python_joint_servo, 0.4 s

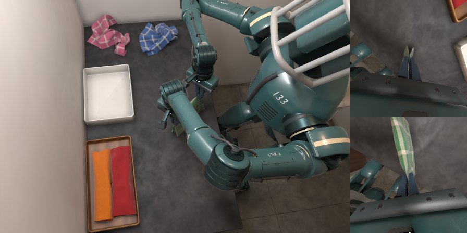R joints 79 45 -79 138 89 -91 49, 283 -113 152, -4 12 -99, 68 -73 -11, 5. L joints 113 6 -116 94 -62 70 119, 396 -14 153, -10 4 -99, 67 -73 -10, 5. Torso joints 325. Camera 511 372 1063, -12 -40 -91, -99 15 6
right.servo_j([1.377, 0.792, -1.379, 2.403, 1.553, -1.587, 0.851])
right.gripper.move(0.005)
left.servo_j([1.968, 0.110, -2.029, 1.647, -1.083, 1.226, 2.073])
left.gripper.move(0.005)
torso.move(0.325)

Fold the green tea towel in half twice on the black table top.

right.servo_j([1.358, 0.842, -1.357, 2.356, 1.622, -1.580, 0.541])
right.gripper.move(0.004)
left.servo_j([2.005, 0.127, -2.064, 1.703, -1.010, 1.200, 2.274])
left.gripper.move(0.007)
